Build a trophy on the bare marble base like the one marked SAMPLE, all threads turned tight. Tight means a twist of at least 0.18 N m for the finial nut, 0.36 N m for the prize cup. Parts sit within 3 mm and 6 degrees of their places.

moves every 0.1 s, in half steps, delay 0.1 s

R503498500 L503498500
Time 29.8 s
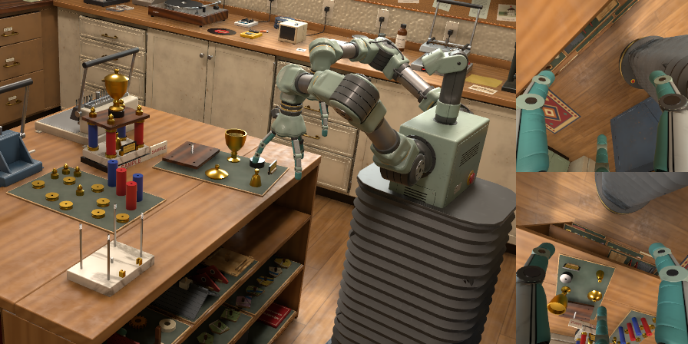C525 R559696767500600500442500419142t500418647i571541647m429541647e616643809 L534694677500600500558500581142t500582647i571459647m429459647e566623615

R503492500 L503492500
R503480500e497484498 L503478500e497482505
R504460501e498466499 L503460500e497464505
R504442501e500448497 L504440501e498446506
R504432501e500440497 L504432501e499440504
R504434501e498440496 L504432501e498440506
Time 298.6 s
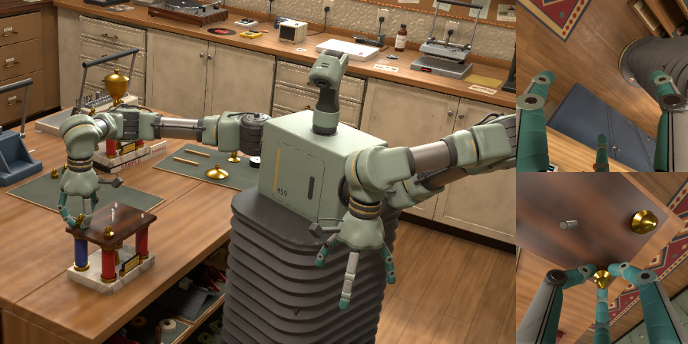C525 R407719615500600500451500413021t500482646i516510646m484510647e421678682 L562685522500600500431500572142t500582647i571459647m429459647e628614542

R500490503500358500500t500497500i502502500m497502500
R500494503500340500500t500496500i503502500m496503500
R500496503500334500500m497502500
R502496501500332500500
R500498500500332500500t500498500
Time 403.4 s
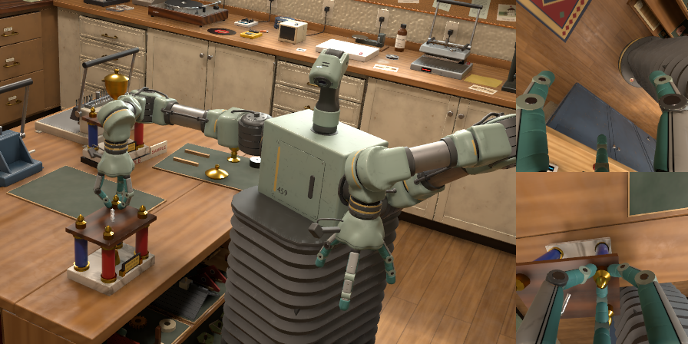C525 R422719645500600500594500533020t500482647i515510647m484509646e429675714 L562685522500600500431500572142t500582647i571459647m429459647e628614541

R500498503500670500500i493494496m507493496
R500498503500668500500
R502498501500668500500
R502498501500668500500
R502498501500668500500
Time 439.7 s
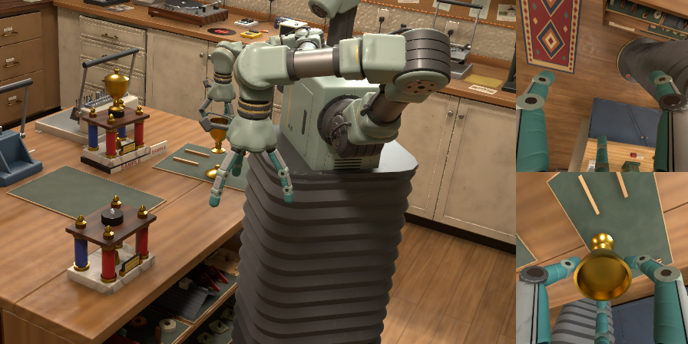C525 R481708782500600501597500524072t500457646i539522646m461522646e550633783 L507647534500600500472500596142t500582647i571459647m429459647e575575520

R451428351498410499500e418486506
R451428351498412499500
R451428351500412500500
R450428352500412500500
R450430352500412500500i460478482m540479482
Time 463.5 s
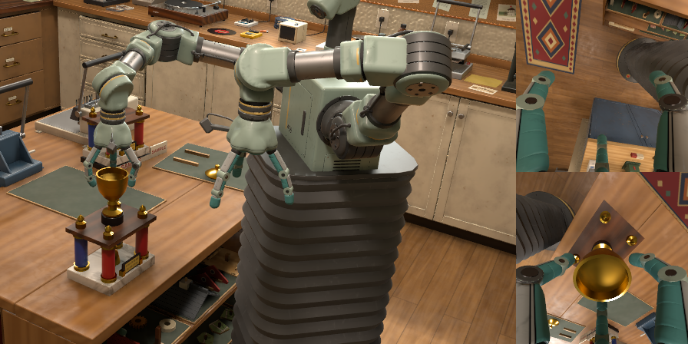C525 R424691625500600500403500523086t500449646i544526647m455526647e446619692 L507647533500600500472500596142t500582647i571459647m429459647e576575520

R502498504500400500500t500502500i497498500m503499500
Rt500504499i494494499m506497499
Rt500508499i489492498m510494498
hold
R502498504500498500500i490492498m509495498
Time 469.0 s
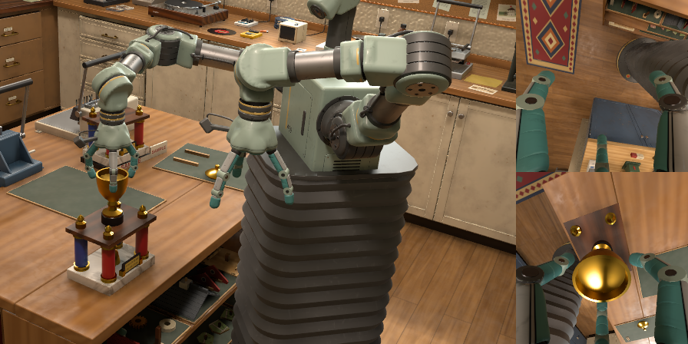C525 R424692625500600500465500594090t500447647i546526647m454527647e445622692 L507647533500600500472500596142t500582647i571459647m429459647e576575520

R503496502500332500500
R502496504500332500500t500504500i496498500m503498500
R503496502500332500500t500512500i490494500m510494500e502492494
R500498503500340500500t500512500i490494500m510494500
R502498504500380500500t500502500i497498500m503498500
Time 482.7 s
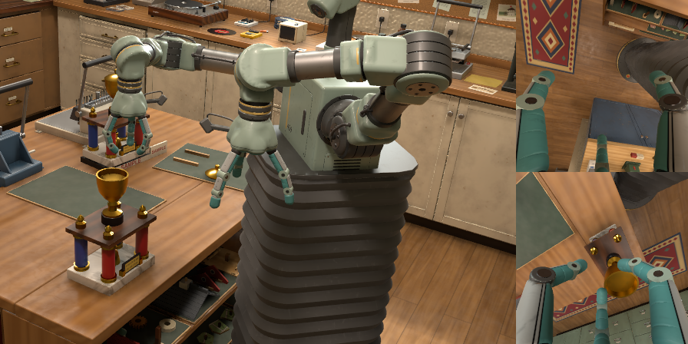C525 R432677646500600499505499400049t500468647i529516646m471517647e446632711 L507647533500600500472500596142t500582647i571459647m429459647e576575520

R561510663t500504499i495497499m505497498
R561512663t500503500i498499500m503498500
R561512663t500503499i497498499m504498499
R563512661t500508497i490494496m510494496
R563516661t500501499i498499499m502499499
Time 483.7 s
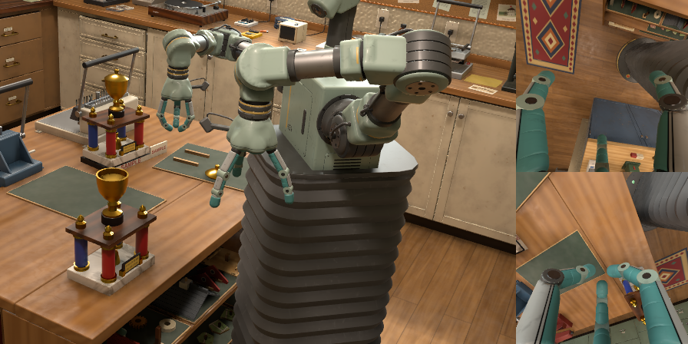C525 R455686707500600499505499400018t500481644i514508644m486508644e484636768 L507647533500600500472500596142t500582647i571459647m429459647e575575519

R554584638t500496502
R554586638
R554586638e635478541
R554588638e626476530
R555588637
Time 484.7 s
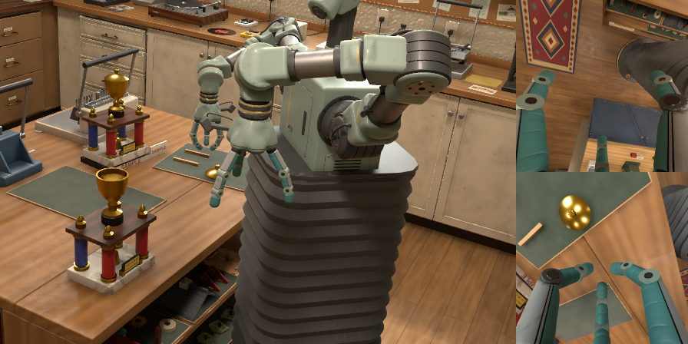C525 R475721760501600499505499400029t500477647i520511646m481511647e531628784 L507647533500600500472500596142t500582647i571459647m429459647e575575520

R550584628e523510502
R543574609
R535560586
R524538553
R512518528
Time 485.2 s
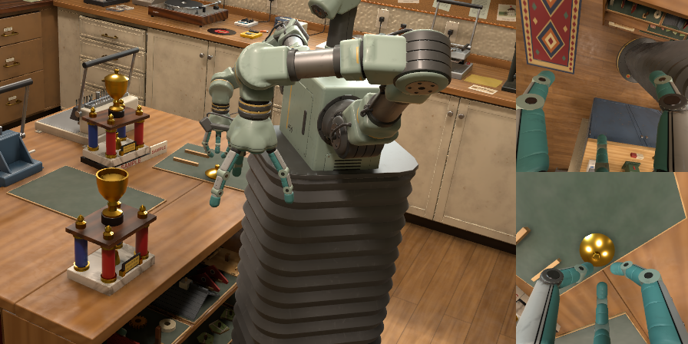C525 R483736782500600499505499400029t500477647i520511646m481511647e535630784 L507647534500600500472500596142t500582647i571459647m429459647e575575520

hold
hold
hold
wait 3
R503496495
R502496494
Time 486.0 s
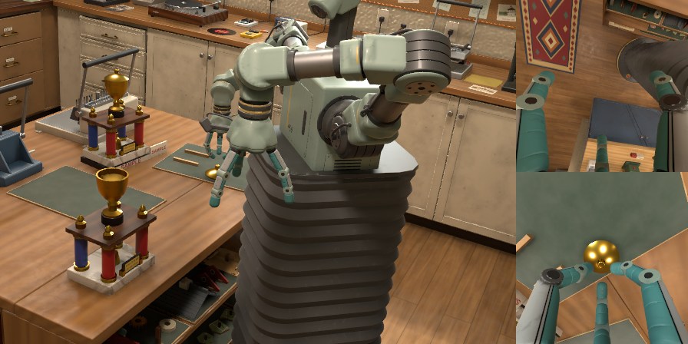C525 R484738785500600500505500400029t500477647i520511646m481511647e535630784 L507647533500600500472500596142t500582647i571459647m429459647e575575520

hold
hold
hold
R500512500
R500528500
R497544500
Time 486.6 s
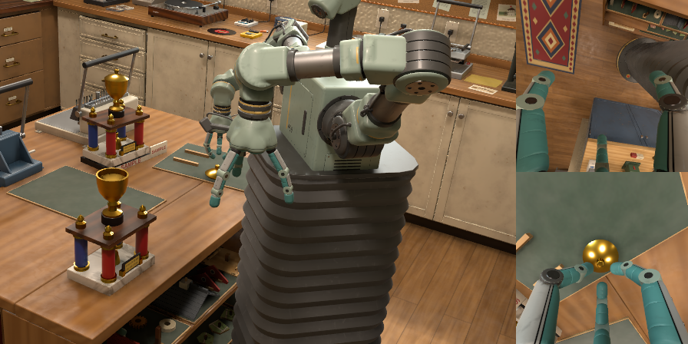C525 R484738784500600500505500400029t500477647i520511646m481511647e535630784 L507647533500600500472500596142t500582647i571459647m429459647e575575520

R497550500t500504500i497498500m503498500
R497548500t500505500i496498500m504497500
R500542500t500505500i496497500m504497500
R502528501t500505500i496497500m504497500
Rt500505500i496497500m505498500
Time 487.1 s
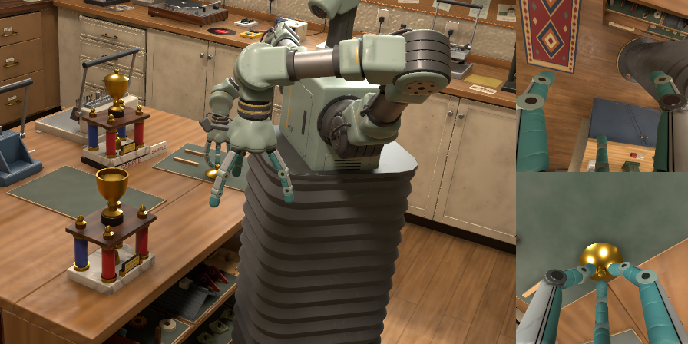C525 R483747784500600500505500400021t500482647i517510647m484509647e528634784 L507647533500600500472500596142t500582647i571459647m429459647e575575520

R503504500t500505500i495498500m505498500
Rt500505500i495498500m505498500
Rt500502499i496498498m504498498
Rt500508495i489494493m511494493
R501494496t500513492i483490488m517490488
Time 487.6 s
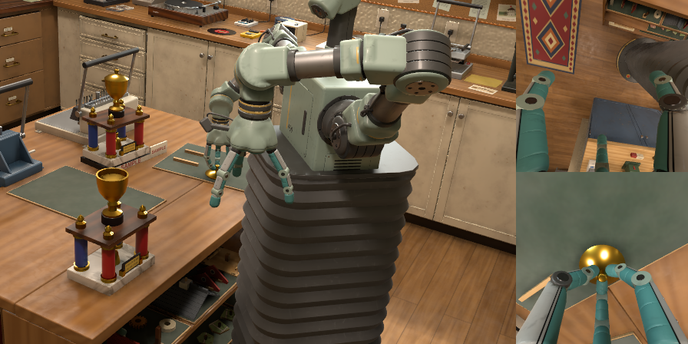C525 R483749784500600500505500400012t500486647i513507647m488507647e526635784 L507647533500600500472500596142t500582647i571459647m429459647e575575520

R496474488t500514492i482489488m518489488
R491448471
R485420445e542480503
R475398421i482490489
R467386401
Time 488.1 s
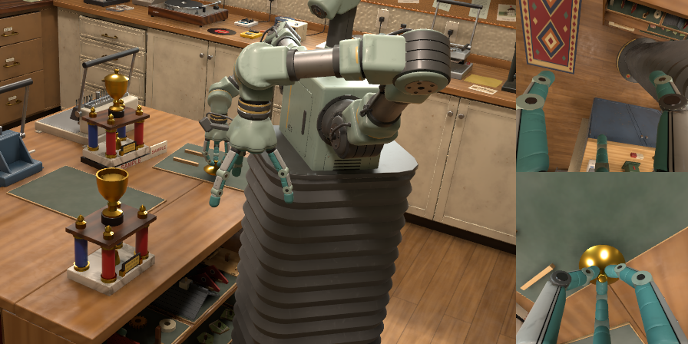C525 R481742779500600500505500400010t500488646i512507646m489506646e529633784 L507647534500600500472500596142t500582647i571459647m429459647e575575520

R462382388
R458384380
R457384377
R458386375
R458386375
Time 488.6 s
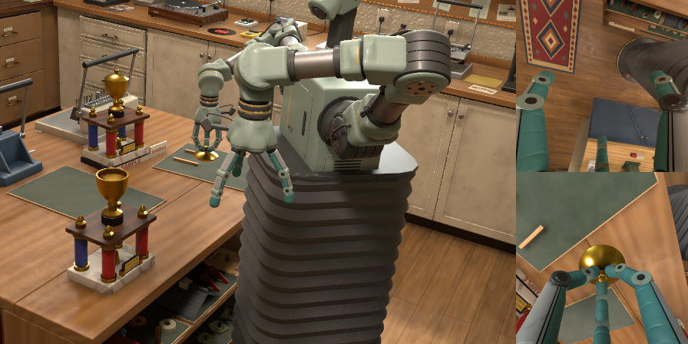C525 R473720758500600500505500400010t500488646i512507646m489506646e531629784 L507647533500600500472500596142t500582647i571459647m429459647e575575520

R459386374
R458386375
R460386376
R458386375
R458386375
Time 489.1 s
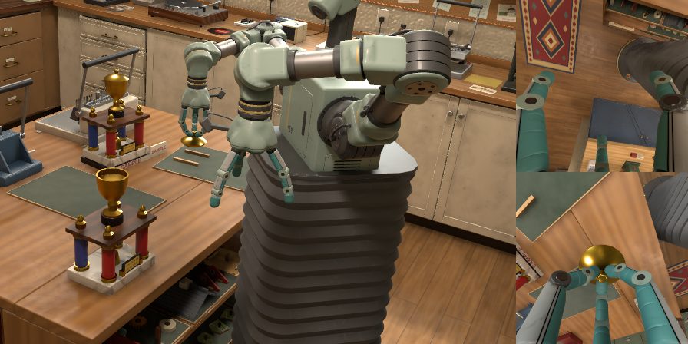C525 R464698734500600500505500400010t500488646i512507646m489506646e517632782 L507647533500600500472500596142t500582647i571459647m429459647e575575520

R459386374e354514444 Le497498500
R459390371e347500429
R457396370e343492414
R454416360e344486398
R451440351
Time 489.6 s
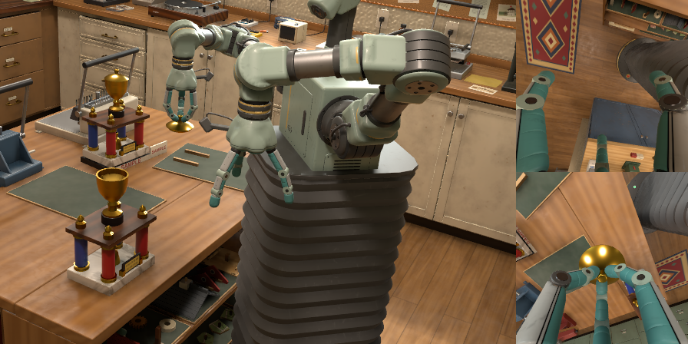C525 R455678709500600500505500400010t500488646i512507646m489506646e490634772 L507647533500600500472500596142t500582647i571459647m429459647e575575520

R448466341
R446482340
R446492337
R446496337
R446498337
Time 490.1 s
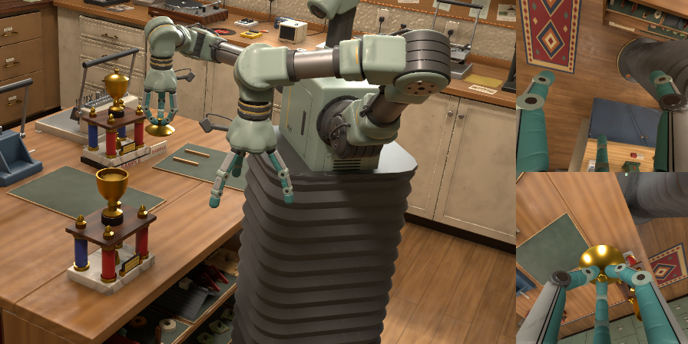C525 R444672679501600500505500400010t500488646i512507646m489506646e463633747 L507647533500600500472500596142t500582647i571459647m429459647e575575520

R446498337
R446498337
R445498339
R445502342
R448506351
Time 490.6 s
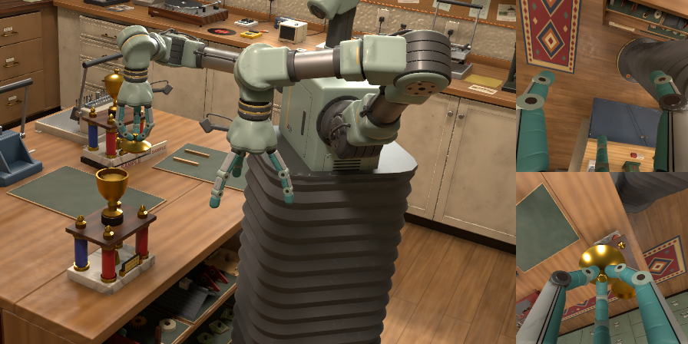C525 R433672647501600500505500400010t500488646i512507646m489506646e448631717 L507647533500600500472500596142t500582647i571459647m429459647e576575520

R456512371
R465516400
R479512439
R489508470
hold
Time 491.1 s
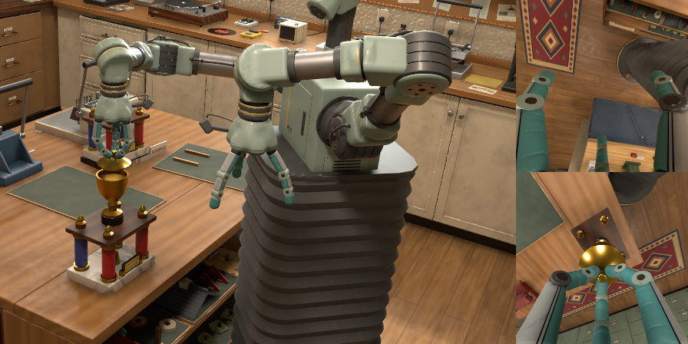C525 R425675625501600500505500400010t500488646i512507646m489506646e444630692 L507647533500600500472500596142t500582647i571459647m429459647e576575520

Ri483489489m518491489
R503498502499500502500
hold
hold
hold
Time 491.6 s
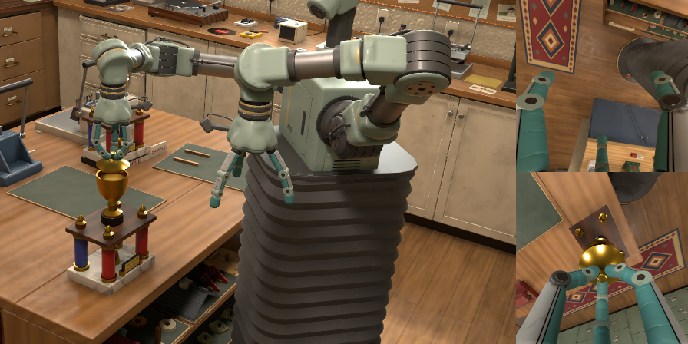C525 R424675625500600500505500400010t500488646i512506646m489507646e444631691 L507647533500600500472500596142t500582647i571459647m429459647e576575520

hold
hold
R501496506
R501496508
hold
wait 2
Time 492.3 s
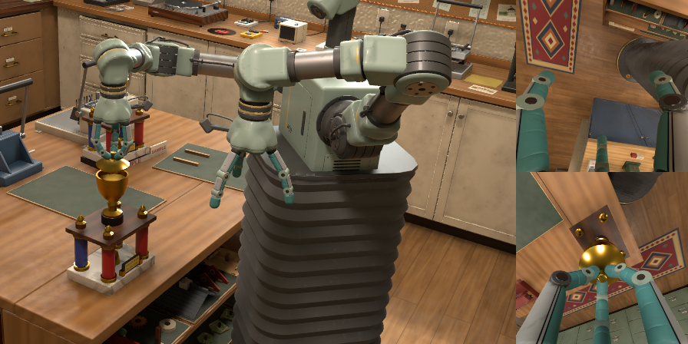C525 R424675625500600500505500400010t500488646i512506646m489507646e444631692 L507647533500600500472500596142t500582647i571459647m429459647e576575520

R499512504i482490488m517489489
R499528504
R499538504
R499536504
R500524503
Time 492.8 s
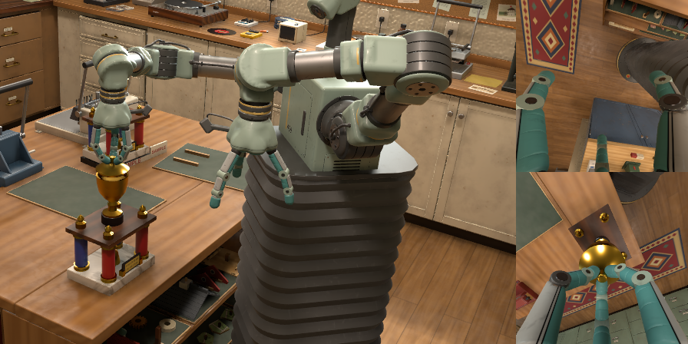C525 R424679625500600500505500400010t500488646i512506646m489506646e444633692 L507647533500600500472500596142t500582647i571459647m429459647e576575520

hold
hold
hold
hold
R502498504
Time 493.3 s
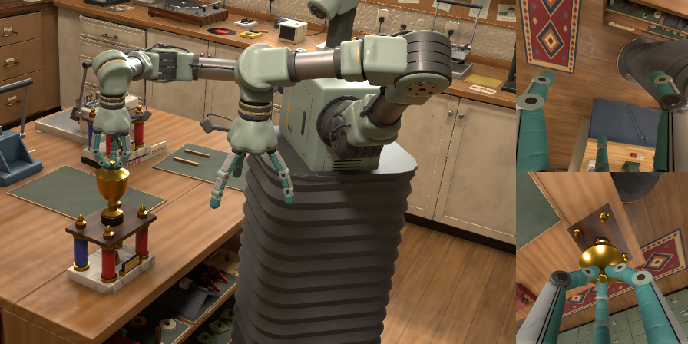C525 R424682625500600500505500400010t500488646i512507646m489506646e444635692 L507647533500600500472500596142t500582647i571459647m429459647e576575520

hold
R502500504
R502502504t500510495i486492492m513492492
Rt500503499i495497498m505497498
Rt500499500i501500500m499500500
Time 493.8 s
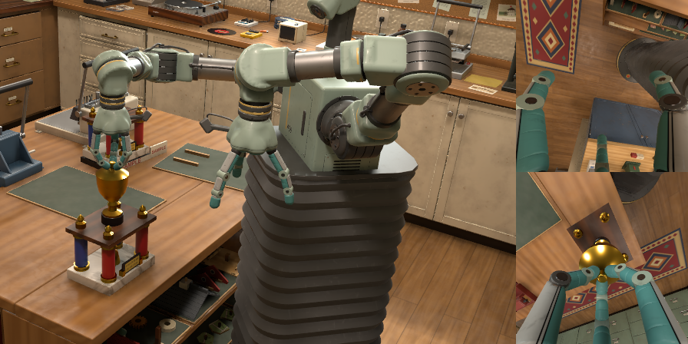C525 R424682625500600500505500400010t500487646i512507646m489506646e444636692 L507647533500600500472500596142t500582647i571459647m429459647e576575520

Rt500498500i502501500m498501500
Rt500497500i503502500m497502500
Rt500496500i503502500m497502500
Rt500493500i506504500m493504500
Ri507504500m492505500
Rt500496500i504503500m495503500
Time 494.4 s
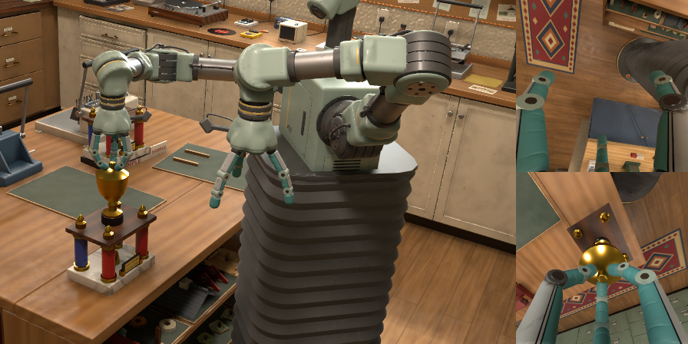C525 R424682626500600500505500400021t500481646i517509646m484509646e444636692 L507647533500600500472500596142t500582647i571459647m429459647e576575520

Ri501501500m498501500
hold
Rm501500500
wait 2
R514474498500498500500t500490500i508504500m492504500
R530450492500494500500t500482500i515509500m485509500
R560424481500488500500t500477500i520511500m480511500
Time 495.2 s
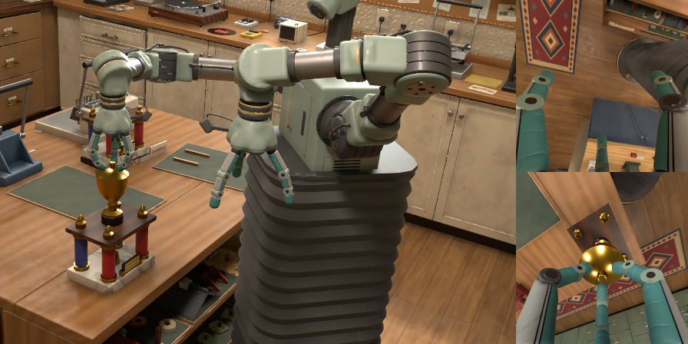C525 R425681625500600500506500400039t500472646i524514646m476514646e444636692 L507647533500600500472500596142t500582647i571459647m429459647e576575520

R586412472500484500500
R611424463500478500500m491505500
R624446460500476500500
R615476461500478500500
R597498470500482500500
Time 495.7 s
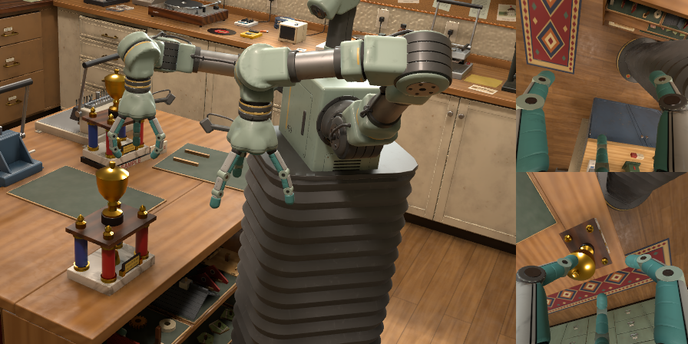C525 R442668619499600500518500402079t500452646i541523646m459524647e445627688 L507647533500600500472500596142t500582647i571459647m429459647e576575520

R564506482
hold
hold
hold
hold
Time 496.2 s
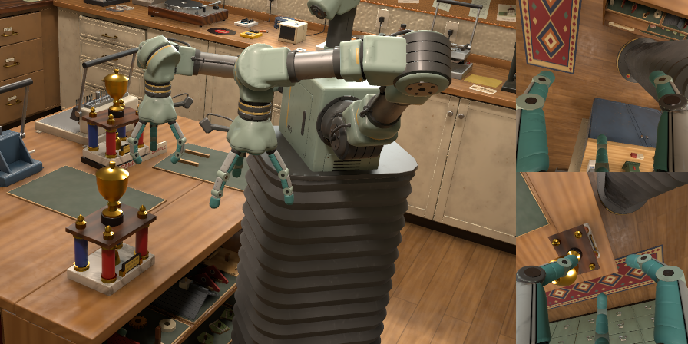C525 R452669615499600500524500403079t500452646i541523646m459524647e445628683 L507647533500600500472500596142t500582647i571459647m429459647e575575520

hold
hold
hold
R502498501
hold
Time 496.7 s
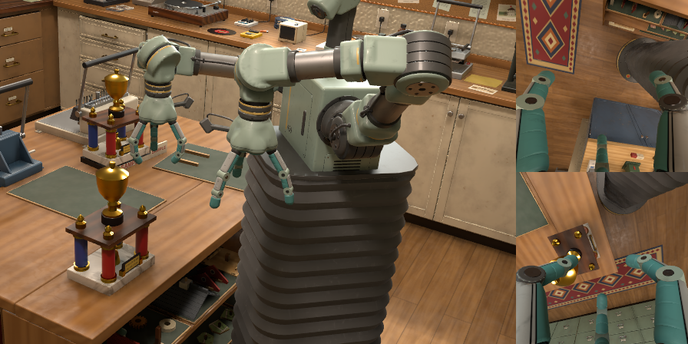C525 R452669615500600500524500403079t500452646i541523646m459524647e445628683 L507647533500600500472500596142t500582647i571459647m429459647e576575520

hold
